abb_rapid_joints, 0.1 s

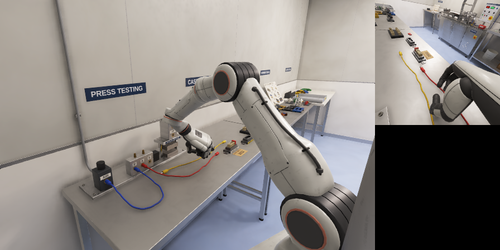R joints -4 41 81 -65 82 130, 732 -118 56, 37 -15 -92, -52 -85 -8, 11, tips 24 44 155, 25 90 157, 9 62 105, -14 57 94, -31 55 85. Torso joints 498. Base. Camera -102 382 529, 85 -44 -30, -46 -89 -1
MoveAbsJ [-3.9,40.6,81.2,-65.4,81.6,130.2], vmax, fine, tool0;
g_MoveTo 10.8;
Set_thumb [23.8,43.9,154.6];
Set_index [24.9,90.3,156.5];
Set_middle [8.7,61.7,105.2];
Set_ring [-13.9,56.9,93.5];
Set_little [-30.5,55.3,84.6];
Set_torso [497.7];
Set_base [0.0,0.0,0.0];

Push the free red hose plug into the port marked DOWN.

MoveAbsJ [-1.4,45.4,75.4,-69.5,88.3,133.2], vmax, fine, tool0;
Set_thumb [23.8,44.0,154.6];
Set_index [24.5,90.1,156.5];
Set_middle [8.4,61.4,104.7];
Set_ring [-14.0,57.0,93.6];
Set_little [-29.8,55.4,84.0];
Set_base [0.0,0.1,0.0];
